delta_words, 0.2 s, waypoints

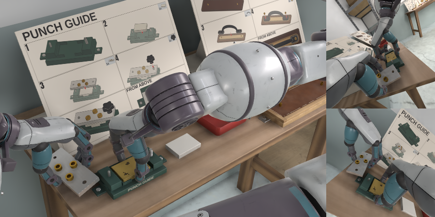R -57 647 688, 0 100 1, -60 0 80, 31, tips 22 22 153, 22 93 154, 9 54 93. L -186 643 666, 17 98 13, -68 21 -70, 48, tips 22 -25 153, 34 -93 155, 9 -93 154. Camera 1442, 1 59 81, 100 -2 0

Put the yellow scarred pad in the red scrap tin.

R down 6 away 1 tipaway 0 open 1t500500500i500502500m500501500 L up 1 close 15t503470492i498516497m499514496
